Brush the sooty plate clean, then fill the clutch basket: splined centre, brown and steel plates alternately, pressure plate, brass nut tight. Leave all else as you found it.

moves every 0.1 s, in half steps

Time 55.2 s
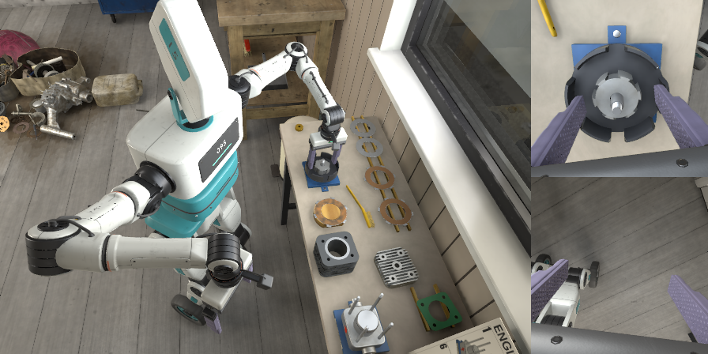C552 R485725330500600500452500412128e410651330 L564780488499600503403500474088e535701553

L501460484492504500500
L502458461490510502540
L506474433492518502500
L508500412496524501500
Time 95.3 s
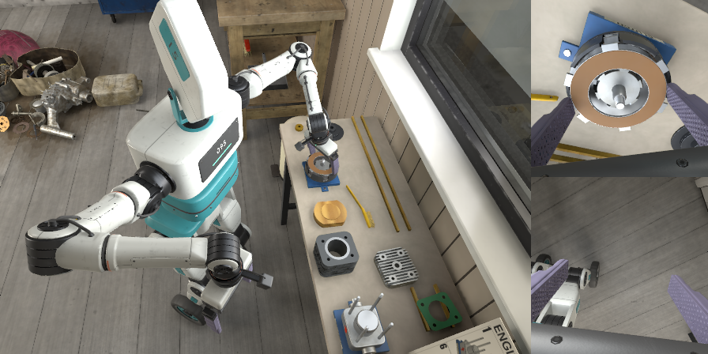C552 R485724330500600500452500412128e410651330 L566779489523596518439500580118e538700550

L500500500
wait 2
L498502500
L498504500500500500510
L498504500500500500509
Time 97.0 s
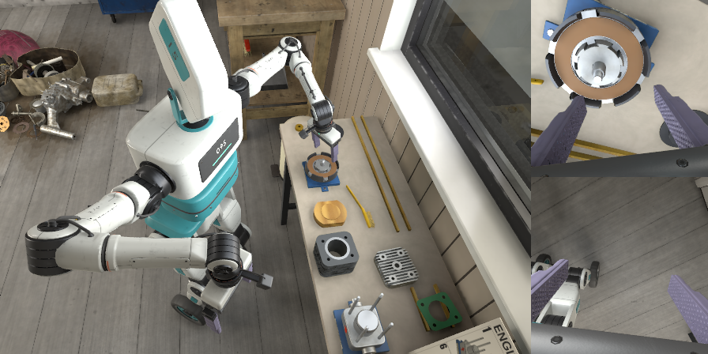C552 R485724330500600500452500412128e410651330 L569775501519597515438500578083e529699558

L526502593492494510500
L526506593492494510500
L526510593492494510500
L524514593492494510500
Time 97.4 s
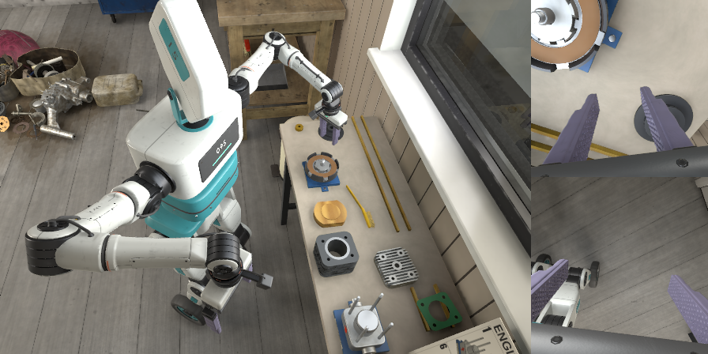C552 R485724330500600500452500412128e410651330 L575777521511599509434500575054e515699566

Re500498500 L524516593491494508500e466508515
L526518593491494508500
L525518589494496510500
L521518579494496510500
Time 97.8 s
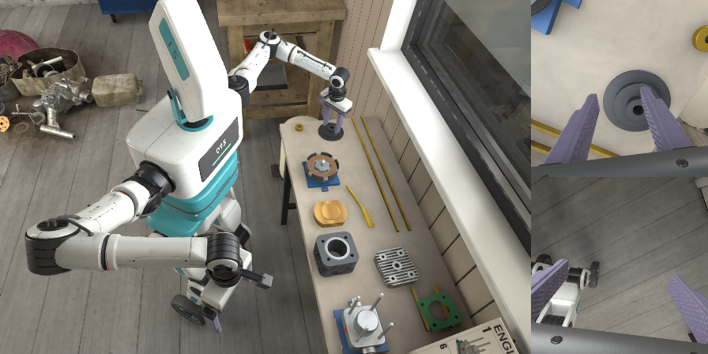C552 R485724330500600500452500412128e410651330 L580781541503600503431500573054e510699568

L518514566495496505500
L512510548497496503500
L508506529498498502500
L505504513
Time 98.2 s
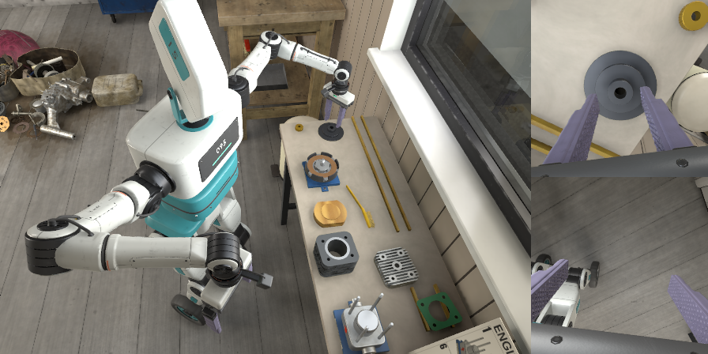C552 R485724330500600500452500412128e410651330 L583783550500600500430500571054e511699568

hold
hold
hold
L500514500
L500530500
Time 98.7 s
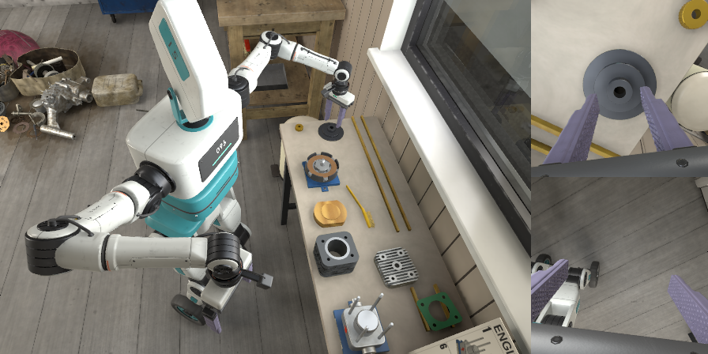C552 R485724330500600500452500412128e410651330 L583783550500600500430500571054e512699568

L500540502
L500540500
L500532500
L500520500
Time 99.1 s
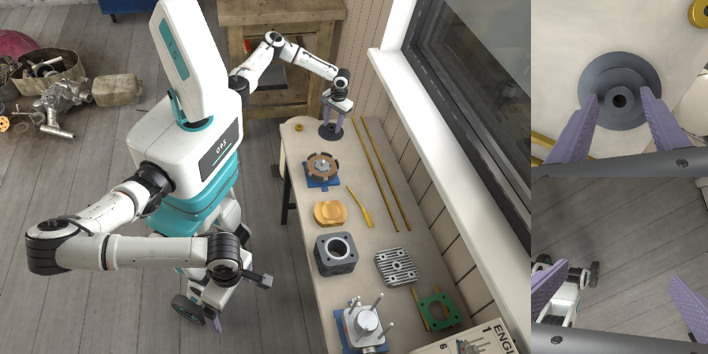C552 R485724330500600500452500412128e410651330 L583792550500600500430500571054e514699567

L500510500
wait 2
L500500500500500500460
L500500500500500500460
L500500500500500500460
hold
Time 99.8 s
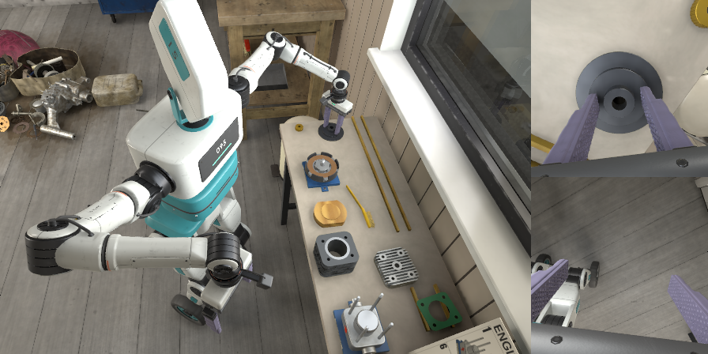C552 R485724330500600500452500412128e410651330 L583793550500600500430500571054e514699566

hold
L500500500500500500463
hold
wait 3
L500480500
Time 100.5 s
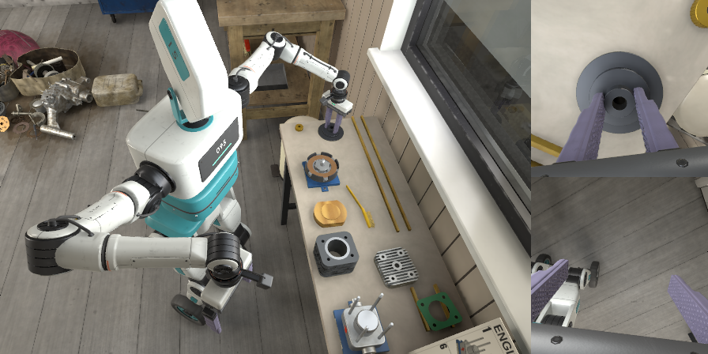C552 R485724330500600500452500412128e410651330 L583793550500600500430500571038e514699566

L499460496
L496440480
L490428461e483504506
L482436436e490508502
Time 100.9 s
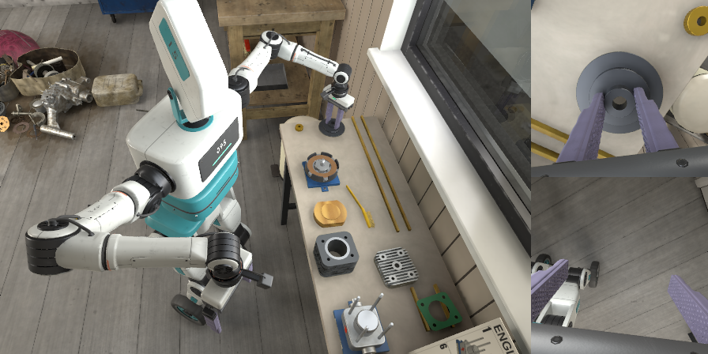C552 R485724330500600500452500412128e410651330 L582782546500600500430500571038e511699568

L476454417
L472464408
L472464408
L474462407
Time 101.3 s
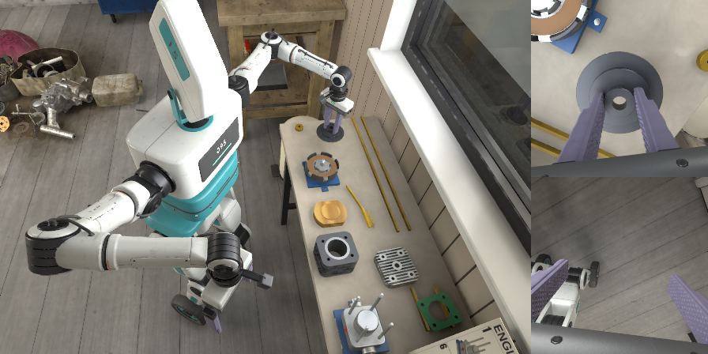C552 R485724330500600500452500412128e410651330 L576773527501600501430500571038e513699567

L474464407
L473468405
L473472405
L471478404
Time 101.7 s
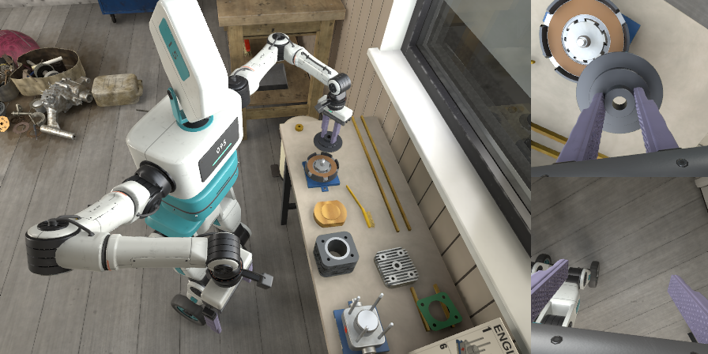C552 R485724330500600500452500412128e410651330 L570766507500600501430500571038e521698563

L472486406
L477498423
L484510444
L491518469
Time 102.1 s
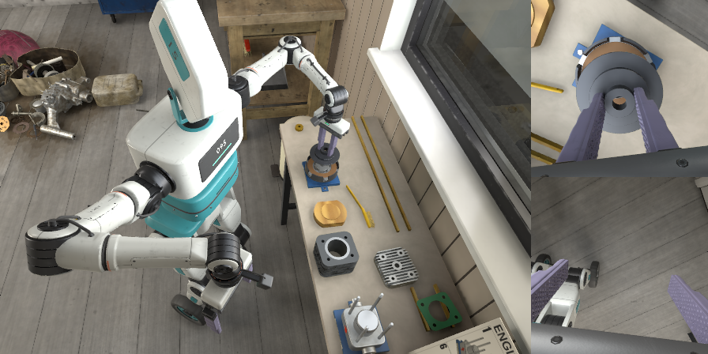C552 R485724330500600500452500412128e410651330 L565765490500600501430500571038e531697556

L496522491
L500514500
hold
hold
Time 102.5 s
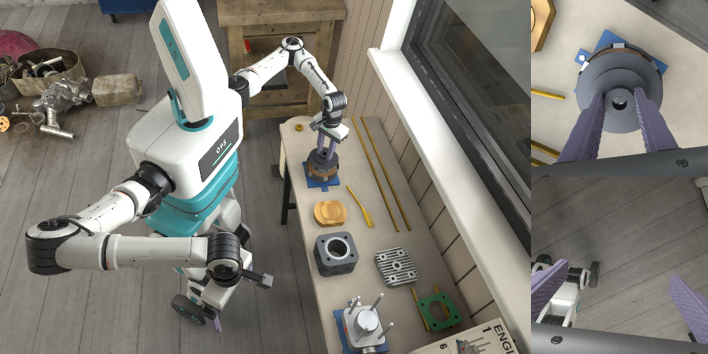C552 R485724330500600500452500412128e410651330 L565768488500600500430500571038e532698556

hold
L500510502
L500522502
L500528500
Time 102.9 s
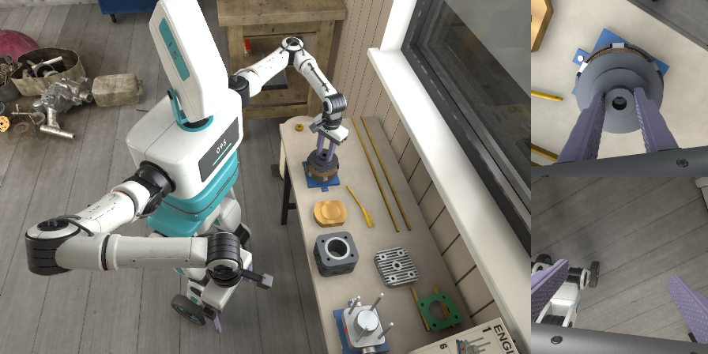C552 R485724330500600500452500412128e410651330 L565772489500600500430500571038e531698556

L500530500
L500530500
L500526500e504498499
L500522500e504498499
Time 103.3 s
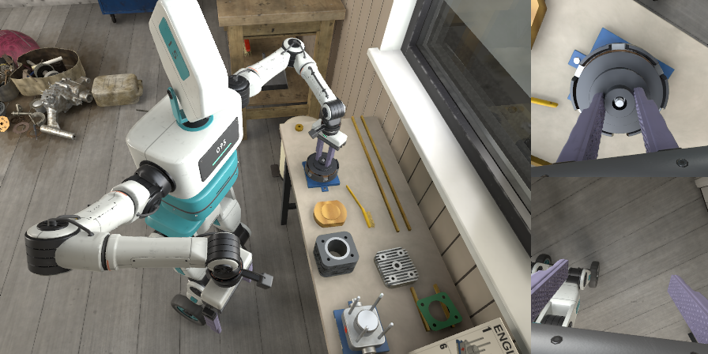C552 R485724330500600500452500412128e410651330 L565778489500600500430500571038e532699555

L500518500500500500511e502500500
L500510500e502502500
Le502500500
hold
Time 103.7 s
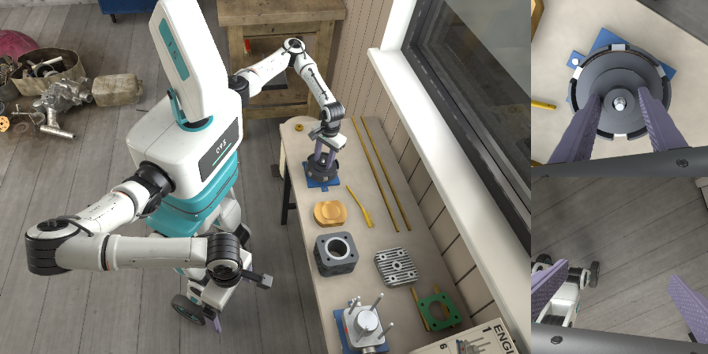C552 R485725330500600500452500412128e410651330 L565780489500600500430500571049e533699555

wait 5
L498502500
hold
hold
hold
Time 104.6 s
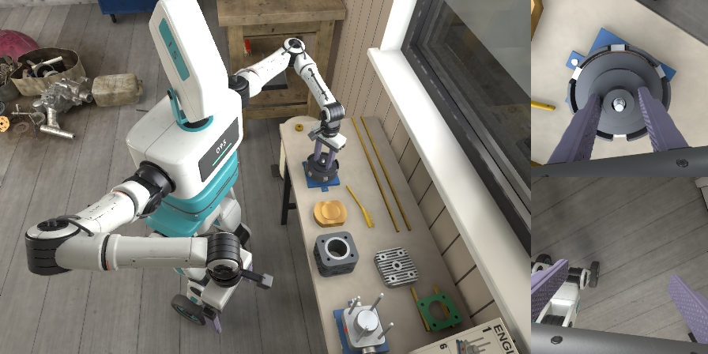C552 R485724330500600500452500412128e410651330 L564780489500600500430500571049e533699555

L500482500
L500462502
L496444517500498500500
L489442535500496500500
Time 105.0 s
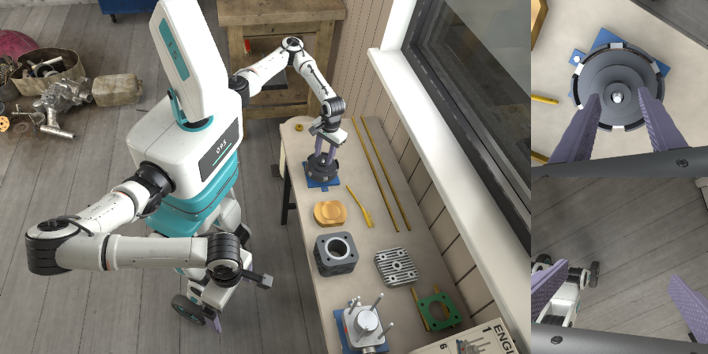C552 R485725330500600500452500412128e410651330 L564773490500600500429500571049e530698557

L483466563500492500500
L476496587500490500500
L474514598500488500500
L474522598500490500500e404512539
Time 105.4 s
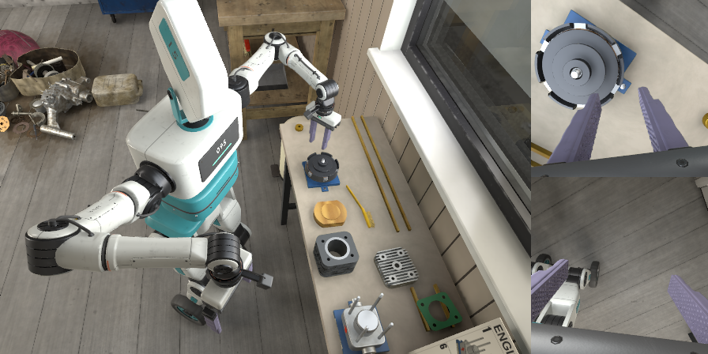C552 R485724330500600500452500412128e410651330 L560770507500600500425501566049e513699567

L474528596500490502500e407514532
L475532593500490502500
L475534593502490500500
L473536594502488500500
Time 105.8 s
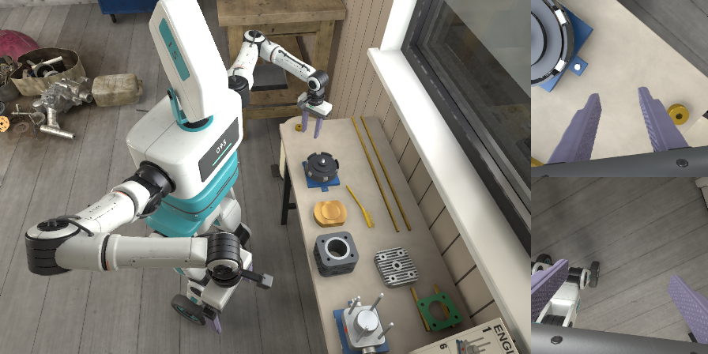C552 R485724330500600500452500412128e410651330 L554777528500600499420500560049e494700573

L475534593502488500500e426500508
L477532593502490500500e437506501
L477528583500492500500
L480524568500492500500
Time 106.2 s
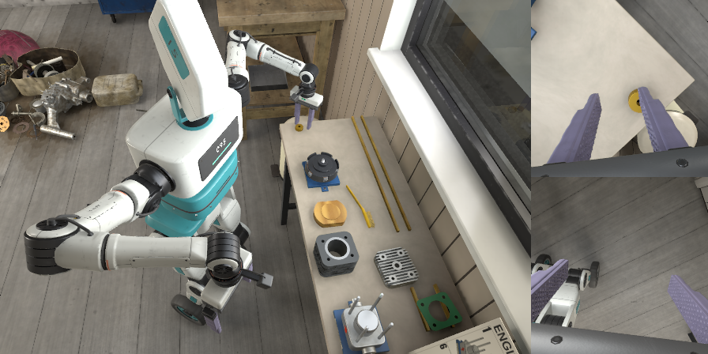C552 R485724330500600500452500412128e410650330 L549784548500600499415501553049e479701573

L486516548
L492508530502496500500
L497504515
hold
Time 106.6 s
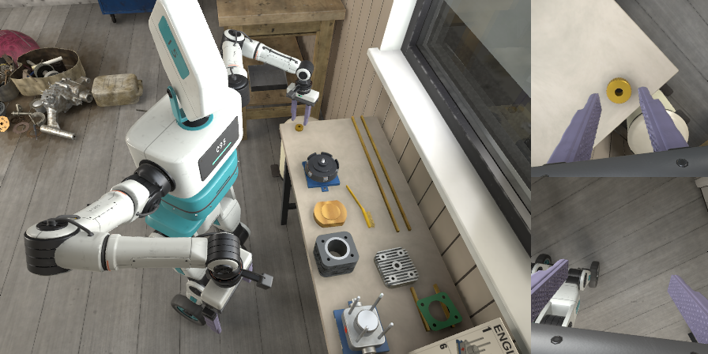C552 R485724330500600500452500412128e410650330 L547786555500600500414500550049e476700573

hold
hold
L500500500
L500504500
L500516500
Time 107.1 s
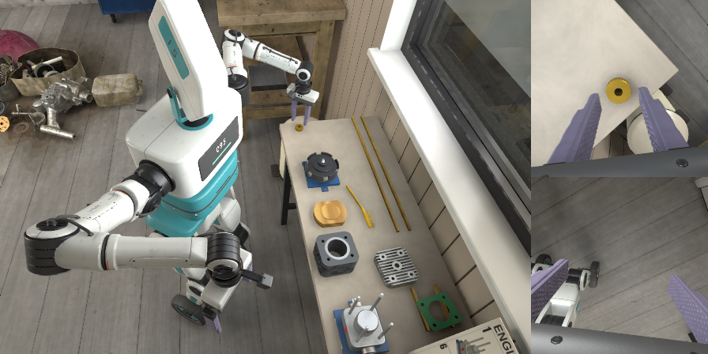C552 R485724330500600500452500412128e410650330 L547787555500600500414500550049e476700573

L500530500
L500538500
L502542500
L502532500
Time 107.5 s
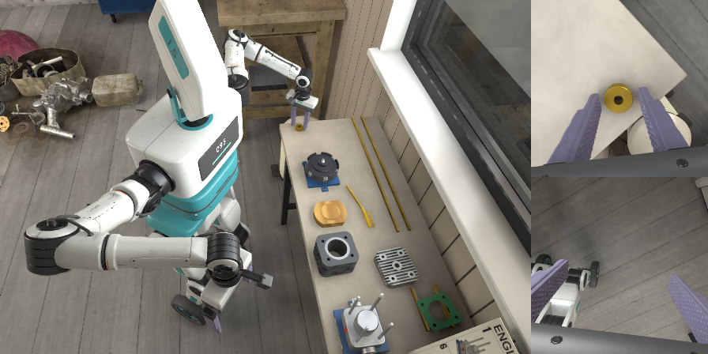C552 R485724330500600500452500412128e410650330 L547794555500600500414500551049e479701573

L500520500e502510500
Le502506500
L500502500
hold
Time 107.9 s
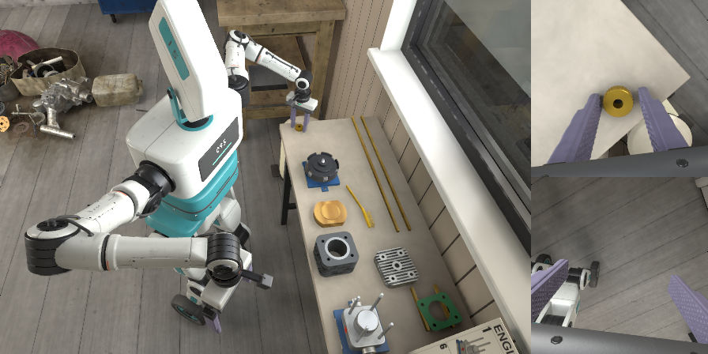C552 R485725330500600500452500412128e410651330 L547797555500600500414500550049e479701573

L500500500500500500460
L500500500500500500460
L500500500500500500460
hold
L500500500500500500464
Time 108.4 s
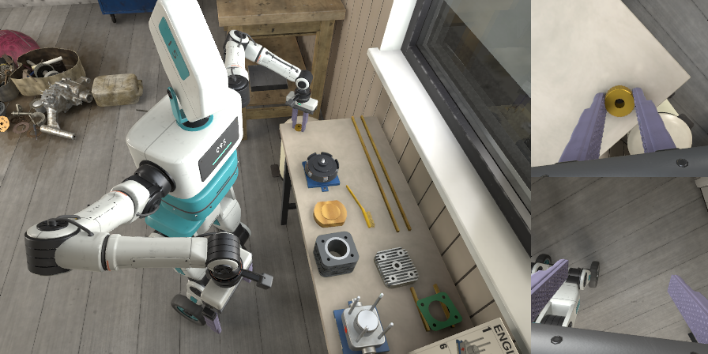C552 R485724330500600500452500412128e410651330 L547797555500600500414500550035e479701573

hold
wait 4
L500480500
L501460496
L505442476e494500499
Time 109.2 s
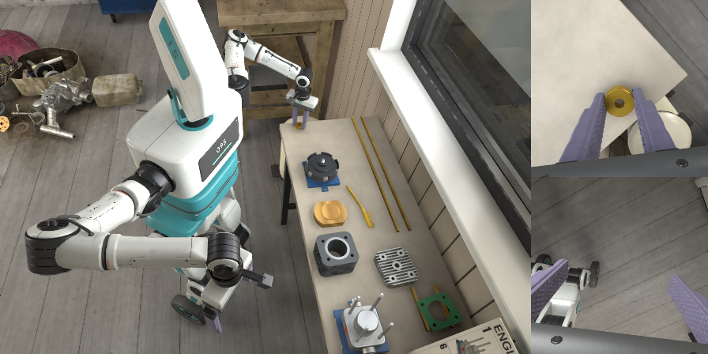C552 R485724330500600500452500412128e410651330 L547793555500600500414500551034e478700573

L513432454
L520442430
L524460411
L526470400
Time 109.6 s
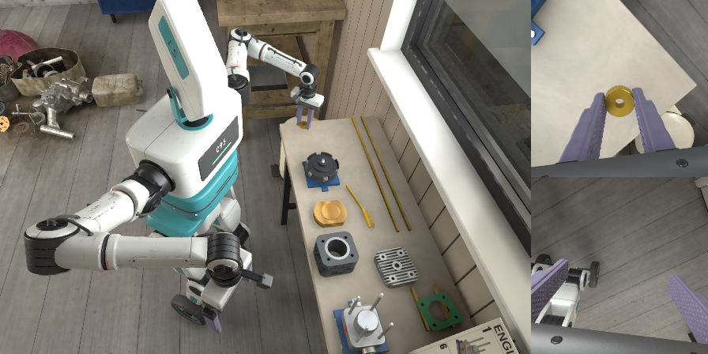C552 R485724330500600500452500412128e410650330 L551781541500600501414500550034e484700573

L528472400e576502494
L528470402e581502489
L528470402e590496481
L526472400e593494474
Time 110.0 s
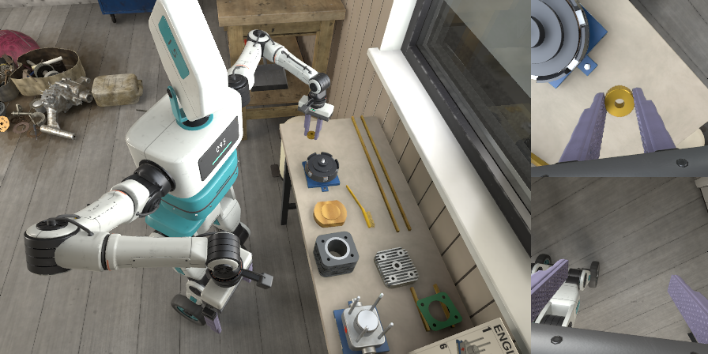C552 R485724330500600500452500412128e410650330 L556774519500600501414500550034e503699571

L528472400
L528474400
L526480404
L521490418
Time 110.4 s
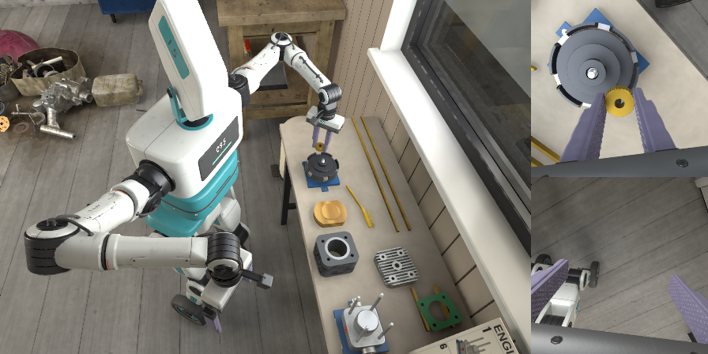C552 R485724330500600500452500412128e410650330 L562769497500600501414500550034e524697561

L517500437
L509514465
L504522489
L500516500
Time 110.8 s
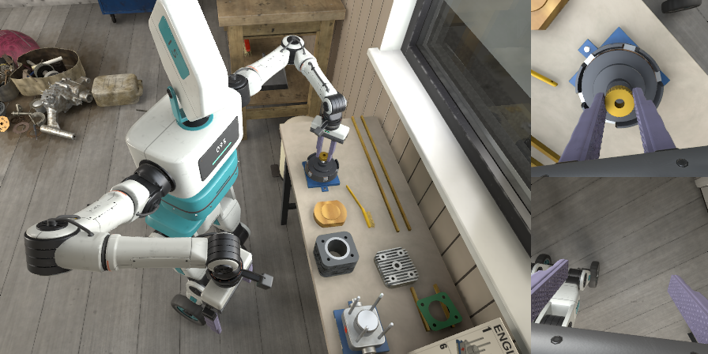C552 R485724330500600500452500412128e410650330 L565771488500600500414500550034e532696555

hold
hold
hold
L500504502
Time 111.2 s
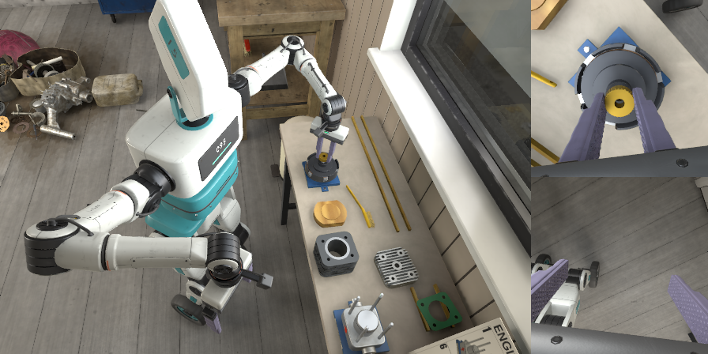C552 R485724330500600500452500412128e410650330 L564772488500600500414500550034e532696556

L500512502
L500514500
L500512500
hold
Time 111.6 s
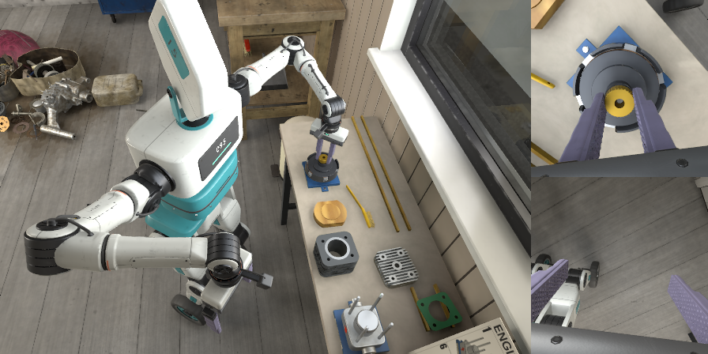C552 R485724330500600500452500412128e410650330 L565774489500600500414500550034e532697555

hold
hold
L500504500500546500500
L500504500500592500500
L500504500500610500500
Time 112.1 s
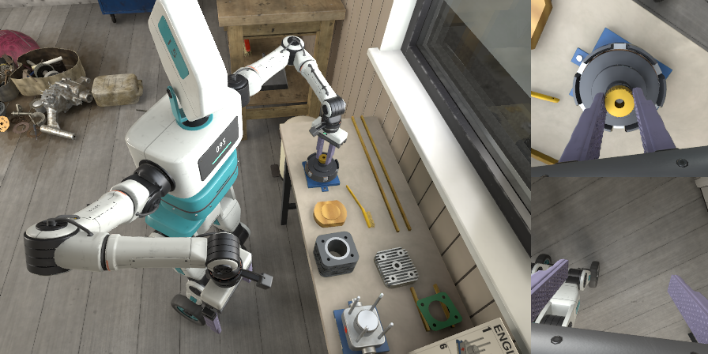C552 R485724330500600500452500412128e410650330 L565774489500600500428500569034e532697555

L500504500500612500500
L500504500500612500500
L500502500500610500500
L500502500500610500500e502494500
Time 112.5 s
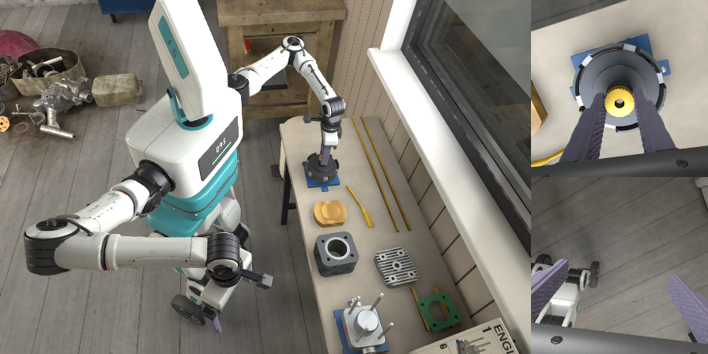C552 R485724330500600500452500412128e410650330 L565775489500600500512500599034e532697556

L500504500500604500510
L500504498500564500504
L500502498500522500500
L500502498500504500500
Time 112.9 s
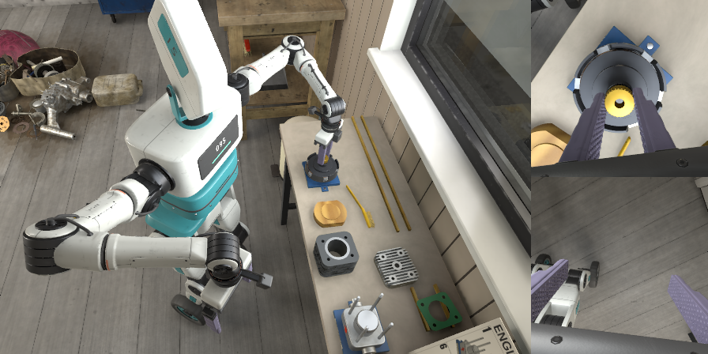C552 R485724330500600500452500412128e410649329 L565775489500600500558500581043e532696556

L500502500
hold
L497500503500498500500
L483500508500492500500
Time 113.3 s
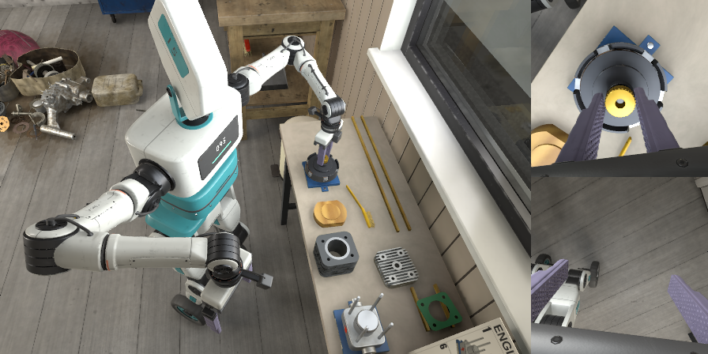C552 R485724330500600500452500412128e410649329 L564775489500600500558500581038e532696556

L475500507500486500500
L508500490500482500500
L545500470500482500500
L544500478500484500500
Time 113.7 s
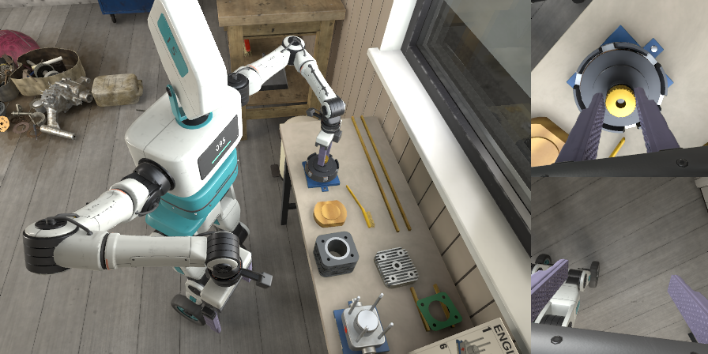C552 R485724330500600500452500412128e410649329 L566775487500600501548499588039e534697554

L516500501498484500500
L472500522498482500500
L443500529500482500500
L453500512500482500500
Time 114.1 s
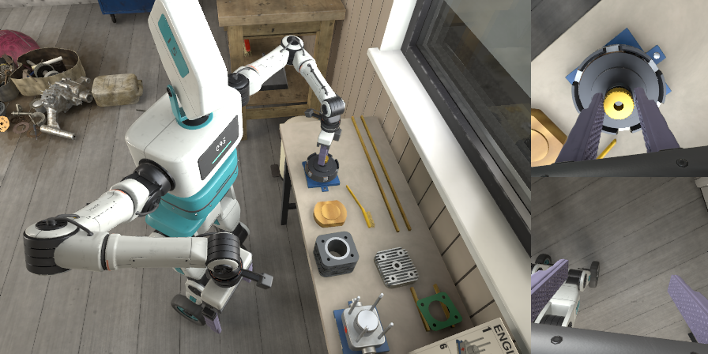C552 R485724330500600500452500412128e410649329 L562775490500600500536500593039e530697557

L484500493500482500500
L531500481500484500500
L563500480500484500500
L551500491500482500500
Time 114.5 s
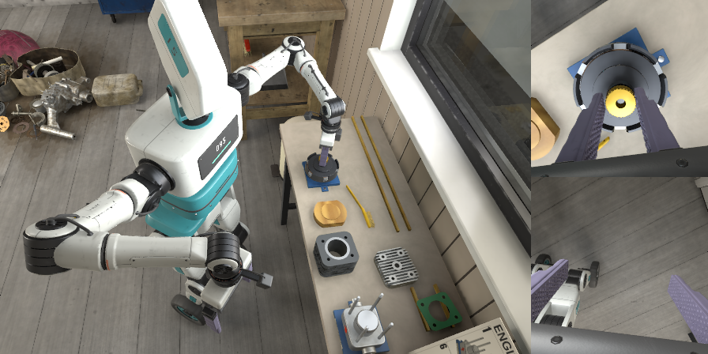C552 R485724330500600500452500412128e410649329 L567775488500600500523500597039e533697554

L516500507500482500500
L468500515500484500500
L437500512500484498500
L449500501500482500500
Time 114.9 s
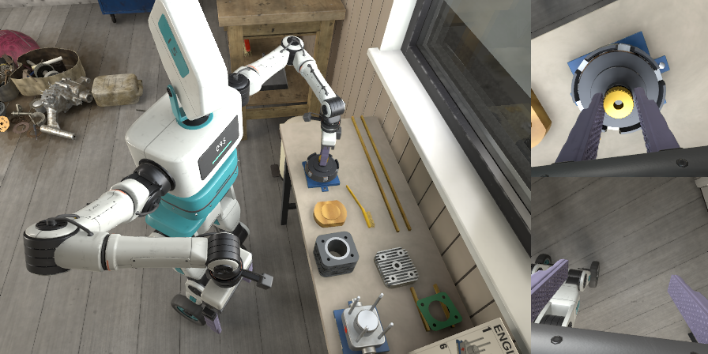C552 R485724330500600500452500412128e410649329 L562775489501600500510500599039e530697557

L485500489500482502500
L536500488500484502500
Re500500502 L565502498500484500500e526492478
L550500506498484498500
